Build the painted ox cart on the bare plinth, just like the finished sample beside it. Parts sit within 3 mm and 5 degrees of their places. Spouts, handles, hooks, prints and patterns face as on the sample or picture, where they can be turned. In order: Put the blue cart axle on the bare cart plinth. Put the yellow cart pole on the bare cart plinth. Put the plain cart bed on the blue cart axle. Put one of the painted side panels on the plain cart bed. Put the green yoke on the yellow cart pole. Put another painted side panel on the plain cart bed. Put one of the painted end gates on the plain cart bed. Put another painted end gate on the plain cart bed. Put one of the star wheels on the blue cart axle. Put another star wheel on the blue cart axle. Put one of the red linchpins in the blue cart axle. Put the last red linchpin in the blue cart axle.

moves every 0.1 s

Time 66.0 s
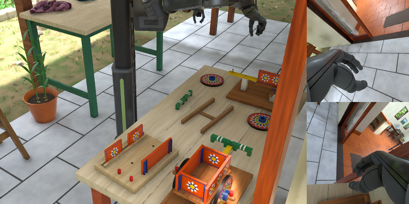C532 R624655645500600500593500536019t513523605i520555606m506555606r492534555l482533550e559591577 L574691791500600500404500473025t512479605i520442605m505442605r492466556l482467550e482624801

hold
R499501499 L499500499
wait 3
B500499499
B498494495
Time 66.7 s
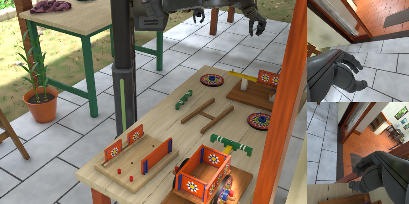C532 R623655645500600500593500536019t513523605i520555606m506555606r492534555l482533550e559591577 L575691791500600500404500474025t512479605i520442605m505442605r492466556l482467550e482624800

B496486488
B494478482
B491471476
B489464470
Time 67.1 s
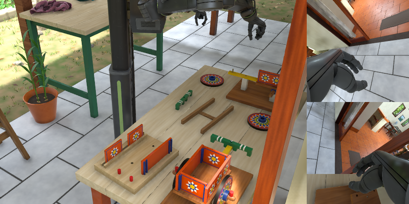C532 R619655630500600500595500532019t513523605i520555606m506555606r492534555l482533550e551591565 L577692778500600500402500478025t512479605i520442605m505442605r492466556l482467550e485624792

B487458464
B485452459
B483447454
B481443451
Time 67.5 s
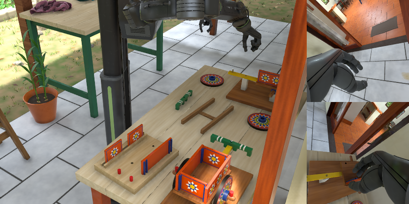C532 R604655595500600500598500520019t513523605i520555606m506555606r492534555l482533550e529591539 L581692747500600500400500490025t512479605i520442605m505442605r492466556l482467550e491624772

B480439448
B479436445
B478433443
B477432442
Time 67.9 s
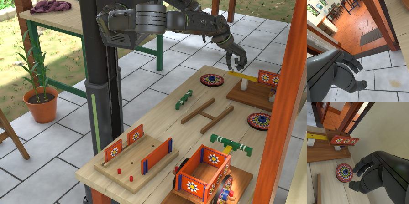C532 R577655551500600500600500504019t513523605i520555606m506555606r492534555l482533550e494591508 L579692705500600500400500507025t512479605i520442605m505442605r492466556l482467550e495624744

B477432441
B477432441
B478433443
B479435445
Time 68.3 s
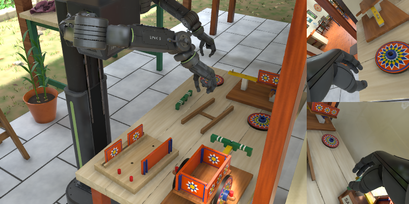C532 R541655509500600500599500486019t513523605i520555606m506555606r492534555l482533550e451591481 L569691660500600500403500524025t512479605i520442605m505442605r492466556l482467550e494624714

B480439447
B481442450
B482447454
B484451458
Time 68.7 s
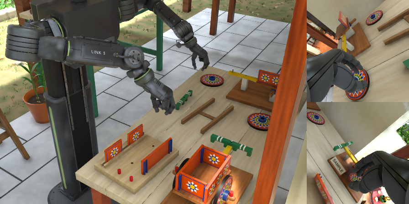C532 R504655479500600500596500471019t513523605i520555606m506555606r492534555l482533550e412591465 L555691624500600500408500538025t512479605i520442605m505442605r492466556l482467550e489624689

B487457463
B489464469
B491471475
B493477481
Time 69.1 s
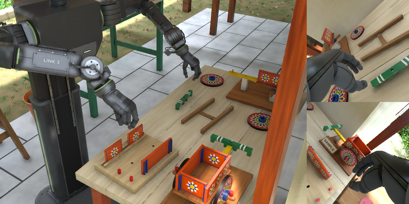C532 R478655462500600500593500462019t513523605i520555606m506555606r492534555l482533550e385591458 L543691602500600500412500547025t512479605i520442605m505442605r492466556l482467550e484624673

B496485487
B498493494
hold
hold
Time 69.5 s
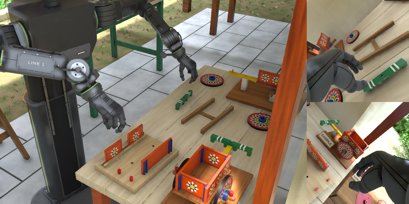C532 R472655459500600500592500460019t513523605i520555606m506555606r492534555l482533550e378591456 L540691597500600500413500549025t512479605i520442605m505442605r492466556l482467550e482624669

hold
hold
hold
hold
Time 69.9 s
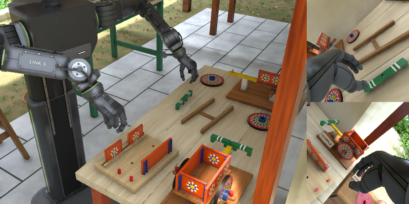C532 R472655459500600500592500460019t513523605i520555606m506555606r492534555l482533550e379591456 L540691597500600500413500549025t512479605i520442605m505442605r492466556l482467550e482624669

hold
L498509496
L496516492500501500500
L496522492
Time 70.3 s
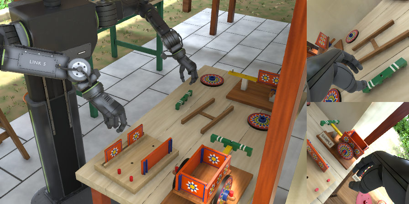C532 R472655459500600500592500460019t513523605i520555606m506555606r492534555l482533550e379591456 L540693596500600500413500549025t512479605i520442605m505442605r492466556l482467550e483624669

L497522496
L498516499
hold
L499503500
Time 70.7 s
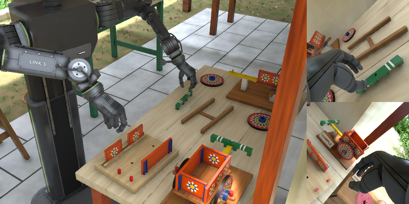C532 R472655459500600500592500460019t513523605i520555606m506555606r492534555l482533550e379591456 L539699595500600500413500550025t512479605i520442605m505442605r492466556l482467550e486626667

hold
hold
L499508500e507495497
L499516500e513493494
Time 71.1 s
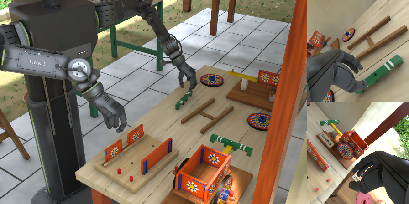C532 R472655459500600500592500460019t513523605i520555606m506555606r492534555l482533550e379591456 L539700595500600500413500550025t512479605i520442605m505442605r492466556l482467550e486625667

L500523500e517493492
L500525500t500496500i500503500m500503500e518495491
L499523501t500494500i500506500m500505500e516497491
L499520501m500505500e514497492
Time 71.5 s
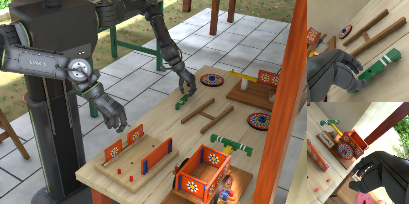C532 R472655459500600500592500460019t513523605i520555606m506555606r492534555l482533550e379591456 L540708595500600500413500550018t513476605i520446606m505445605r492466556l482467550e492623664

L499513500t500495500i500506500m500505500
Lt500495500i500506500m500505500
Lt500500499i500501500m500505500
Lt500496499i500502499m500501499r500500499
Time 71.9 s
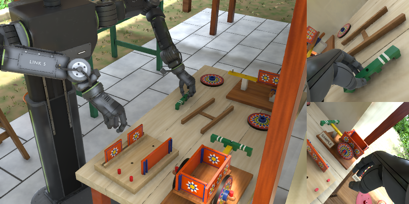C532 R472655459500600500592500460019t513523605i520555606m506555606r492534555l482533550e379591456 L540710595500600500413500550014t512475605i520449606m505449606r492466556l482467550e494623663

Lt501491497i499504498m500503498r500500498l500500498
Lt502485496i499506498m500504498
L499495501t501488497i499505498m500504498r500500497
L500485501t501491498l501500498e495491505
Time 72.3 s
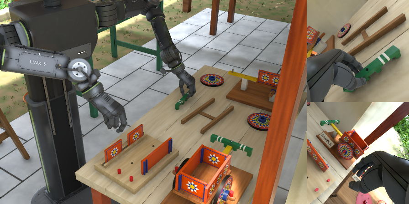C532 R472655459500600500592500460019t513523605i520555606m506555606r492534555l482533550e379591456 L540710595500600500413500550012t513473605i520449605m506448605r492466553l482467549e494623663

L507476505t501493498i499504499m499503499r499500498e495484505
L519472511t501493498r499500498l501500498e496482504
L532473517500501500500t501494498r500500498l500500498
L543475522r500500498
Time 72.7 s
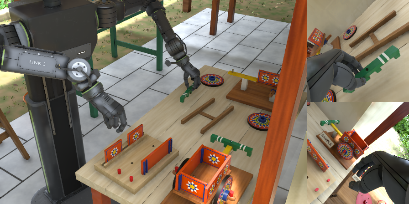C532 R472655459500600500592500460019t513523605i520555606m506555606r492534555l482533550e379591456 L546701599500600500414500550012t513473605i520449606m505448605r492466551l482467546e493618664

L549477526m500502499r500499498l500499499
L551478527499501499500i500503499r500499499
L552479527499502499500t500494499e511489492
L552479527t500495499e512494491
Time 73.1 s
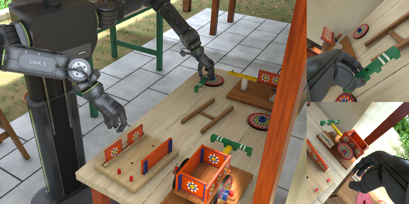C532 R472655459500600500592500460019t513523605i520555606m506555606r492534555l482533550e379591456 L564694607499600500415500552013t512474605i520449606m505448605r492465550l482466545e495612662

L552479527r500500501e513502491
L552479527500501499500
L552479527500502499500
L551479527t501495499
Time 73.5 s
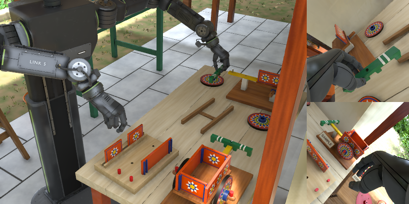C532 R472655459500600500592500460019t513523605i520555606m506555606r492534555l482533550e379591456 L582687616500600500415500553013t512474605i520449606m505448605r492465551l482466546e500613659

L550482527
L549486527501501500500
L540495522
L527507514501501499500
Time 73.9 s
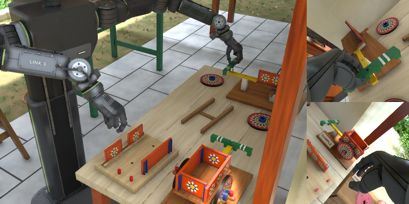C532 R472655459500600500592500460019t513523605i520555606m506555606r492534555l482533550e379591456 L597683624499600500416499554013t512474605i520449606m505448605r492465551l482466546e508616651

L513513507
hold
L500505502
hold
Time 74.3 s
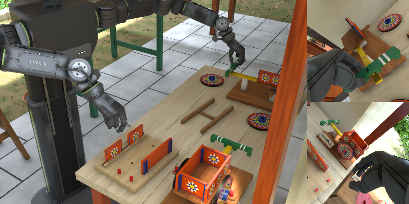C532 R472655459500600500592500460019t513523605i520555606m506555606r492534555l482533550e379591456 L600686626500600500416500555013t512474605i520449606m505448605r492465551l482466546e512618647

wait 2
L499501500500500501500
L499503500499499503500
L499504500499499504500
L499506500
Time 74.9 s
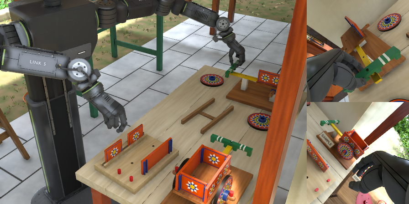C532 R472655459500600500592500460019t513523605i520555606m506555606r492534555l482533550e379591456 L600686625497600499416498554013t512474605i520449606m505448605r492465551l482466546e513618646

L500506501
L499506500500500501500
L499506500
L499506500
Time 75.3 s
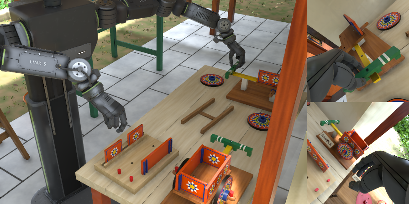C532 R472655459500600500592500460019t513523605i520555606m506555606r492534555l482533550e379591456 L600688626496600499416497554013t512474605i520449606m505448605r492465551l482466546e514619645

L499507500
L499507501
L499507501
L499506501
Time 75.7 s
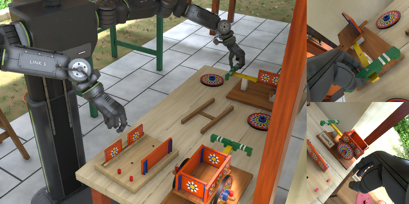C532 R472655459500600500592500460019t513523605i520555606m506555606r492534555l482533550e379591456 L600691626496600499416497554013t512474605i520449606m505448605r492465551l482466546e515619644

L498505500
hold
hold
hold
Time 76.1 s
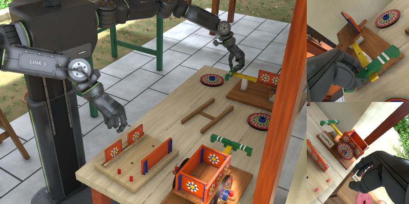C532 R472655459500600500592500460019t513523605i520555606m506555606r492534555l482533550e379591456 L600692626496600499416497554013t512474605i520449605m505448605r492465551l482466546e515620643

R492500494500495500500 L499500500t501496499i499502499m500501499
R484500487500490500500 Lt500499500i500501500m500501500
R473500478500483500500 L499498500t500501500i500499500m500499500
R466500472500478500500 L499496500t500501500i500498500m500498500
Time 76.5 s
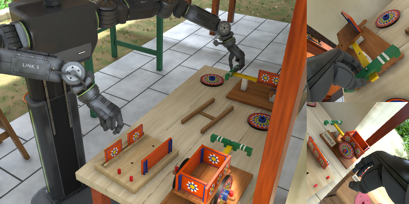C532 R468655456500600500595500469019t513523605i520555606m506555606r492534555l482533550e373592456 L600692626496600499416497554014t512475605i520448606m505448605r492465551l482466546e515620643

R463500469500476499500 L498487500t500502500i500498500m500498500
R464500470500476499500 L496479497t500499500i500501500m499500500
R470500475500480500500 L488476485t500502500i500497500m500498500r500500501l500500501
R477500481500485500500 L479479470i500498500r500500502
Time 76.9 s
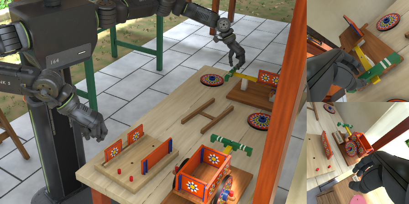C532 R457655446500600500600500495019t513523605i520555606m506555606r492534555l482533550e361599455 L599686624496600500416496554016t512476605i520447606m505446605r492465551l482466546e513618646

R486500489500491500500 L471487456500501499500t500501500
L465493448l500500501
L462497444r500500502l500500501
L461499442499502500500l500500501
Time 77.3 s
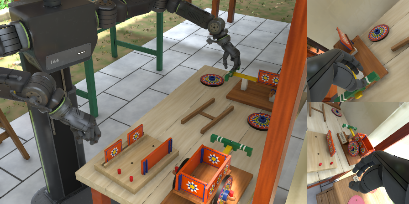C532 R454654443500600500600500503019t513523605i520555606m506555606r492534555l482533550e358601455 L588683608497600500416497554019t512477605i520445606m505445605r492465553l482466547e507615652

L461499442499502500500l500500501
L460500442r500500501l500500501e502501499
Re501498500 L460500442499501500500l500500501e504504496
L460500442499501500500r500501501l500500501
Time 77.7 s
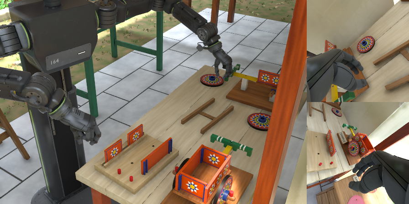C532 R454654443500600500600500503019t513523605i520555606m506555606r492534555l482533550e358601455 L575683589497600500417497556019t512477605i520445606m505445605r492465554l482466548e507615653

L461499442500502499500
L461500442r500501501l501501502
L461500442
L461500442499501500500
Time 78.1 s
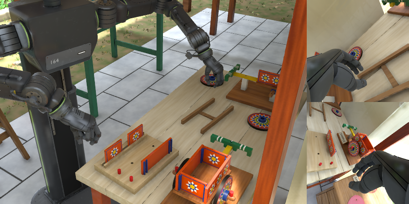C532 R454654443500600500600500502019t513523605i520555606m506555606r492534555l482533550e358601455 L562682569498600501418498557019t512477605i520445606m505445605r492466555l482467550e512617647

L461499442499502500500
L461499443
L461500443
L461500443500501500500
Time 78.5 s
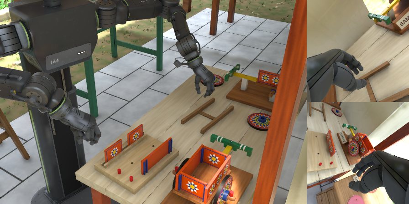C532 R454654443500600500600500502019t513523605i520555606m506555606r492534555l482533550e358601455 L550682550498600500419498558019t512477605i520445606m505445605r492467556l482467550e519619636

L460500442500502499500e522508451
L460500442e520508446
L460500442e517508441
L461499443e514507441
